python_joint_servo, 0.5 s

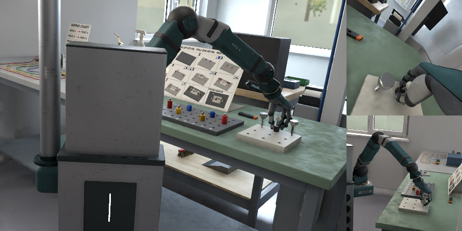R joints 72 27 93 23 0, 265 -592 897, 0 0 -100, 30 -95 0, 20, tips 15 29 124, 21 64 125, 4 64 125. Torso joints 480. Base. Camera -976 -55 1272, 96 -10 -28, -8 -99 9
arm.servo_j([1.262, 0.466, 1.627, 0.401, 0.000])
arm.gripper.move(0.020)
arm.move_thumb(0.015, 0.029, 0.124)
arm.move_index(0.021, 0.064, 0.125)
arm.move_middle(0.004, 0.064, 0.125)
torso.move(0.480)
base.move(0.000, 0.000, 0.000)

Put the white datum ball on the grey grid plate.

arm.servo_j([1.261, 0.470, 1.626, 0.398, 0.000])
arm.gripper.move(0.001)
arm.move_thumb(0.016, 0.040, 0.122)
arm.move_index(0.021, 0.056, 0.123)
arm.move_middle(0.004, 0.058, 0.125)
